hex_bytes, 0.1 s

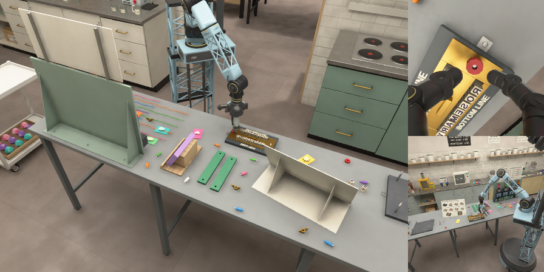R 163 1113 1340, 0 100 3, -7 -3 100, 33, tips 0 -31 175, 30 123 159, 0 25 177, -30 125 157. Base. Camera 1192, -1 66 75, 100 1 0

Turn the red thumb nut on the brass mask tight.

7FC7F6857800800800C7C800800800800800800800800800800800800800800800
